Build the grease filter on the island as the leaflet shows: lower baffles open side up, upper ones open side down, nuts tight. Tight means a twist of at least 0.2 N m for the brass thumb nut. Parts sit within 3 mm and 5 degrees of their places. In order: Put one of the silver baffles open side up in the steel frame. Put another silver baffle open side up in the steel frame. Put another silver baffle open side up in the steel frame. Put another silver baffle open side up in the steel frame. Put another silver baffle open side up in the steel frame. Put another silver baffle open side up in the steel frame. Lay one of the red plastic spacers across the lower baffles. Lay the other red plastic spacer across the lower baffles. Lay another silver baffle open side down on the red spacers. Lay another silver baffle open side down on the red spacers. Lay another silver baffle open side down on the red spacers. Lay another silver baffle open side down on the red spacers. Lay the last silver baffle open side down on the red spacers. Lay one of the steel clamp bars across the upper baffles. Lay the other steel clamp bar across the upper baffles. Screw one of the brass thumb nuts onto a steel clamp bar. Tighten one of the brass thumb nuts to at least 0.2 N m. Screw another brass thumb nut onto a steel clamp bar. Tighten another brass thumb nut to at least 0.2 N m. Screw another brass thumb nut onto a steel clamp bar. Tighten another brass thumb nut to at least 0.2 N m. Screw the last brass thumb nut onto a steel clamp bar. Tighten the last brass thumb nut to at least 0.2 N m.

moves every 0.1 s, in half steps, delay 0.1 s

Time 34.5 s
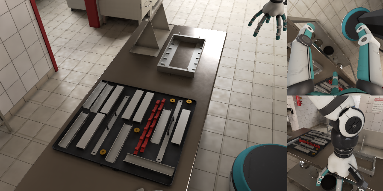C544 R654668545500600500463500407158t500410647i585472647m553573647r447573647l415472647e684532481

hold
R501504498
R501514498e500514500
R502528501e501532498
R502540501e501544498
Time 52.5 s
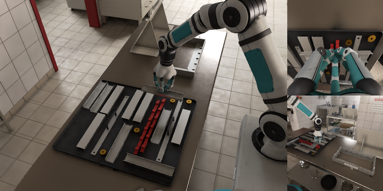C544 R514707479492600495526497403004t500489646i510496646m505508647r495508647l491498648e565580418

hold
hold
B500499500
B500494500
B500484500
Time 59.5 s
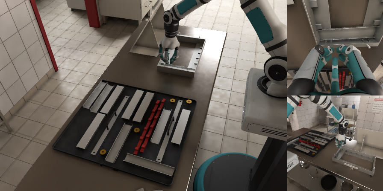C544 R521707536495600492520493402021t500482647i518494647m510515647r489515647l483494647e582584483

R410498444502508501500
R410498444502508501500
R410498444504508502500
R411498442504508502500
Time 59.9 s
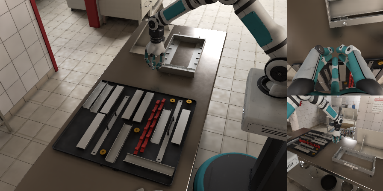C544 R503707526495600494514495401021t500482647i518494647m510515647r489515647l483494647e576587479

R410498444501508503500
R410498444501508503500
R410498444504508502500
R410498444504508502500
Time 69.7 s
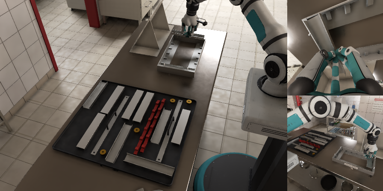C544 R563708607497599511400496503001t500495645i513497645m509510645r497506647l490498648e598604512

R504508505
hold
R501498498501500498500
hold
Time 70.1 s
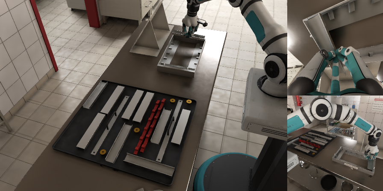C544 R564710608497599511400497505001t500495645i513497645m509510645r497506647l490498648e599607513

hold
R498508495501504498500
R496518491504506497500
R497520492504506497500
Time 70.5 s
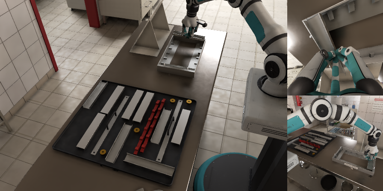C544 R563712608499599512400498507001t500495645i513497645m509510645r497506646l490498648e598607513

R501514494
R505514496
R507514495
R506514497499500497500
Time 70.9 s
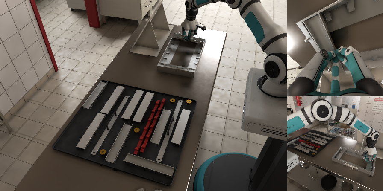C544 R563715607499599513400498508001t500495645i513497645m509510645r497506647l490498648e597608514

R504514497497500496500t500508495
R501514498498500495500
R498516499497500494500
R500516500498500495500
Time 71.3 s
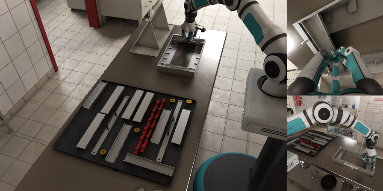C544 R563719607503599511400502508002t500495645i513497645m509510645r497507647l490498648e596613515

R501516503500500496500
R502510501
R501508498
R501504498
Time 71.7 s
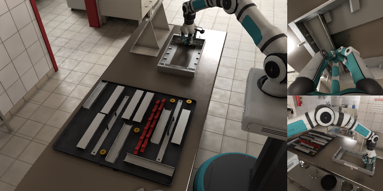C544 R564723608505599511400504508002t500495645i513497645m510510645r497507647l490498648e595616516

R501504498
hold
hold
hold
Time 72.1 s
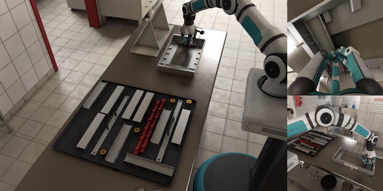C544 R564724608505599511400504508002t500495645i513497645m509510645r497507647l490498648e595616517

hold
hold
R500496496
R498496495
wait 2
R502488496
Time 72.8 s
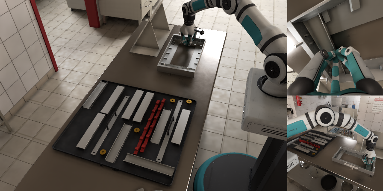C544 R563724608505599511400504508002t500495645i513497645m509510645r497507647l490498648e595616516

R502478496
R502472496
R502476496
R501476498
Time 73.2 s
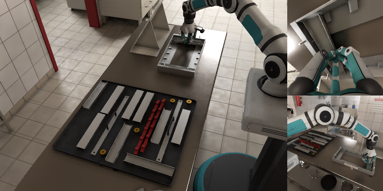C544 R563720608505599511400504508002t500495645i513497645m509510645r497507646l490498648e595613515

R501474498
R501474498
R502476496
R501474498
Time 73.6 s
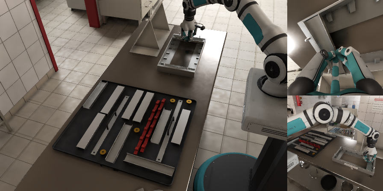C544 R563716608505599511400504508002t500495645i513497645m509510645r497507646l490498648e596612515

R501474498
hold
R500494496
hold
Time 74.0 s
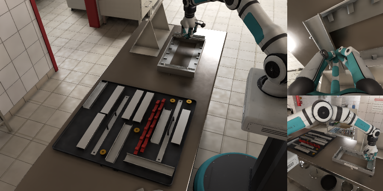C544 R563711608505599511400504508002t500495645i513497645m509510645r497507646l490498648e596610514

hold
R500500496501500507500
R499504493502502513500
R501508494502502510500
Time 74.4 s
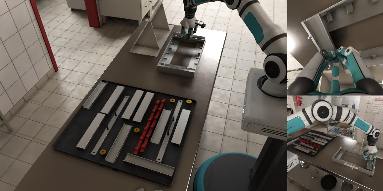C544 R563712607502599511400501509002t500495645i513497645m509510645r497507646l490498648e596609514

R500510496
R502512496
R506512497
R507514495501500498500
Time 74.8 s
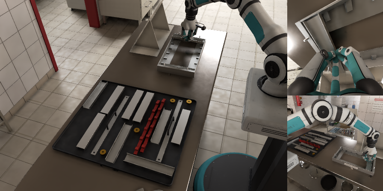C544 R563715607499599511400498509002t500495645i513497645m509510645r497507646l490498648e597609514

R504516497499500497500
R499516497498500495500
R498516499497500492500
R499516502
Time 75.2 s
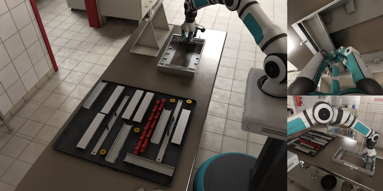C544 R563719607502599510400501509002t500495645i513497645m509510645r497507646l490498648e597611515

R501516503499500497500
R501510503
R500508500
R501506498
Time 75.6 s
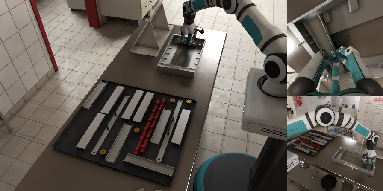C544 R563723608505599509400504509002t500495645i513497645m510510645r497507646l490498648e595616517

R502504496
hold
hold
hold
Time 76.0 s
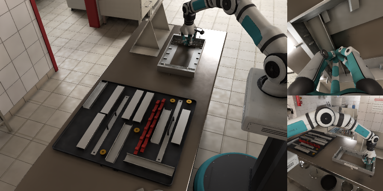C544 R563724608504599509400504509001t500495645i513497645m509510645r497507646l490498648e595617517

R499488497
R499478497
R501472498
R502474496
R502476496
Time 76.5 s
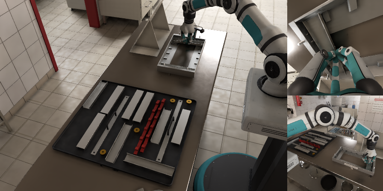C544 R563720608504599510400504509002t500495645i513497645m510510645r497507646l490498648e595615516

R501474498
R501472498
R501474498
R501476498
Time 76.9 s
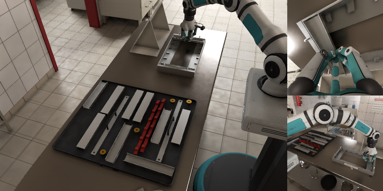C544 R563715608504599510400504509002t500495645i513497645m510510645r497507646l490498648e596612515

R501476498
hold
R502492496
hold
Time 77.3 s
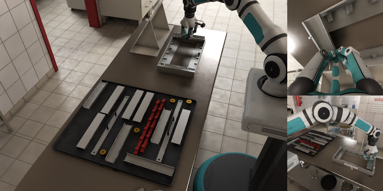C544 R563712608504599509400504509002t500495645i513497645m510510645r497507646l490498648e596610514

hold
R498500495502500505500
R497504492504502509500
R501508494505502507500
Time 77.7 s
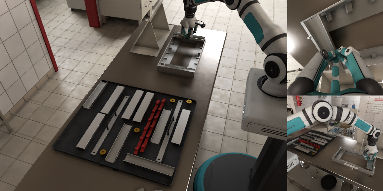C544 R563712607502599510400501509002t500495645i513497645m510510645r497507646l490498648e596610514

R502510496503500504500
R505512496
R507514495
R506514497
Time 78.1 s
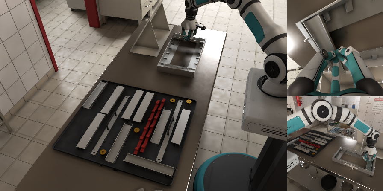C544 R563715607500599512400499510002t500495645i513497645m510510645r497507646l490498648e597609514

R504514497499500497500
R501516498497500494500
R498518499497500492500
R499516502498500495500
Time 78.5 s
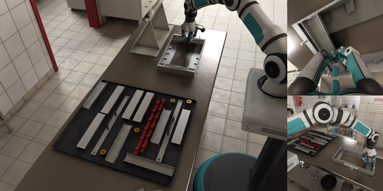C544 R563720607503599510401502510002t500495645i513497645m510510645r497507646l490498648e596613515

R501514503500500496500
R502512501
R501510498
R501504498
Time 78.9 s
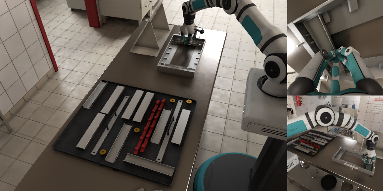C544 R563723608505599510401505510002t500495645i513497645m510510645r497507646l490498648e595616516

R501502498
hold
hold
hold
Rt500506496i489502494m492492494r507488491l515503490
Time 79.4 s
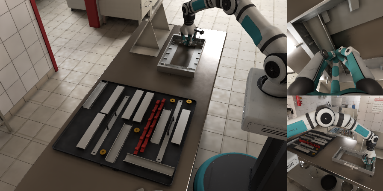C544 R563724608505599510401504510002t500495645i513497645m510510645r497507646l490498648e595617517

Rt500498498i495500497m496497497r501496495l507500494
Rt500490501i502498501m500503501r495505499l497497498
Rt500488502i504497502m501505502r493508501l494497499
Rt500488503i504497502m501505502r493509502
Rt500491502i503498501m500504502
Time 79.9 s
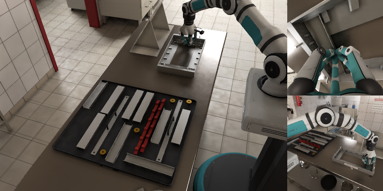C544 R563724608505599510401504510014t500485646i516495646m510513646r492511646l486495646e595617517

R501498498t500498500m500502500r498502500
Rt500501500m500501500
R501494498i500501500m500499500l498499501
R501486498m500499500l497499501
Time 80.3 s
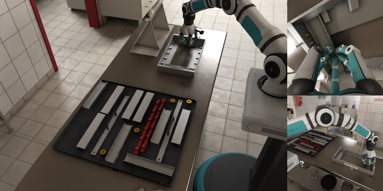C544 R563724608505599510401504510021t500481647i518494647m510515647r489515646l485495646e595617517

R501470498i499500500
R502452496
R500442496l500500499
R498440495l501500500
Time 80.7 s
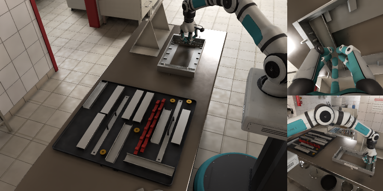C544 R563716608505599510401504510021t500482647i517494647m511515647r489515646l482494647e596612515

R489450487499498502500l501500500
R476464476
R459480463499496502500
R443490450501496503500
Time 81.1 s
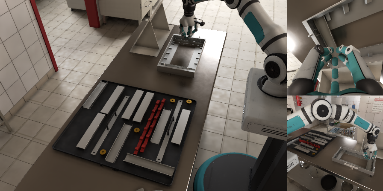C544 R561708605505599510400504509021t500482647i517494647m510515647r489515646l483494647e595607512

R431498437500496504500
R423498431500494504500
R420496429502492505500
R420498429502492505500
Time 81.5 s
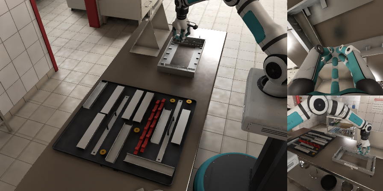C544 R546707593502599510400501505021t500482647i517494647m510515647r489515646l483494647e590601506

R420498429500494504500
R420498429500494504500
R420498429499494506500
R420498429501494507500
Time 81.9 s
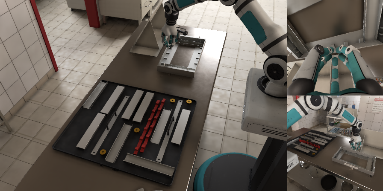C544 R526707576497599511400497499021t500482647i517494647m510515647r489515646l483494647e582597497

R420496429502494505500
R420496429500492504500
R419498431499492506500
R419500431499494506500
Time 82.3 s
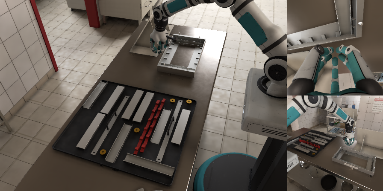C544 R508707561493599511400494494021t500482647i517494647m510515647r489515646l483494647e575596490

R420498429500494504500
R420498429500494504500
R419498431499494506500
R421498432499492506500
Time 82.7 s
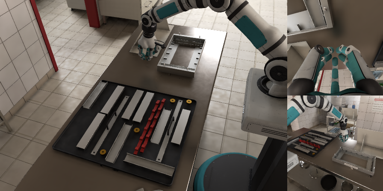C544 R490707546489599511401491490021t500482647i517494647m510515647r489515646l483494647e568598483

R422498430501492507500
R422498430501494507500
R419498431499494506500
R419498431500494504500
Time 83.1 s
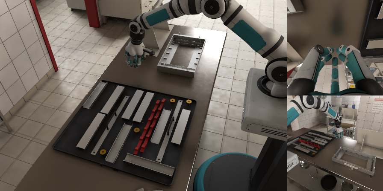C544 R475707533485598511402487486021t500482647i517494647m510515647r489515646l483494647e563600479

R421498432500492504500
R421498432499492506500
R421500432499494506500
R421504432499494506500
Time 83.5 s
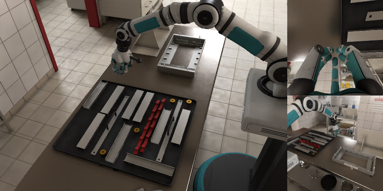C544 R455707516481598509403483480021t500482647i517494647m510515647r489515646l483494647e553610471

R421514432499494506500
R422526432499494506500
R432534440499494506500
R442534452499494506500
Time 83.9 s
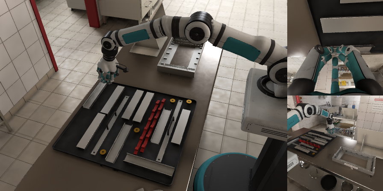C544 R437712501478597508405480476021t500482647i517494647m510515647r489515646l483494647e545626465

R458524464500496504500
R475514478
R489506487
hold
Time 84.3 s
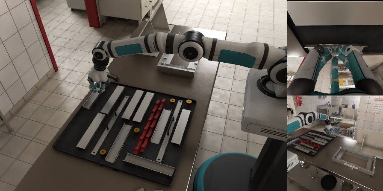C544 R429717494476597507406478474021t500482647i517494647m510515647r489515646l483494647e541640463

hold
hold
hold
hold
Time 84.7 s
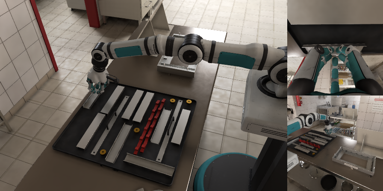C544 R428717493475597507406478474021t500482647i517494647m510515647r489515646l483494647e541640463

hold
R507498504
hold
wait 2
R505504498500498500500
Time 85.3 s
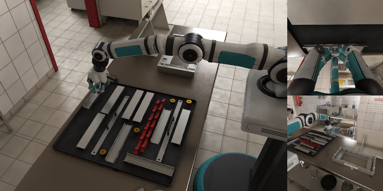C544 R428717494475597507406478474021t500482647i517494647m510515647r489515646l483494647e541639463

R505512498
R505520498499498497500
R504520500
R504518500500500500500
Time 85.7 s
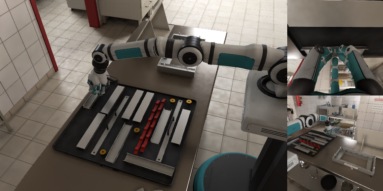C544 R429721493477597507406479473021t500482647i517494647m510515647r489515646l483494647e541645463

R504514500
R504510500
R506508501
R509502500498500499500
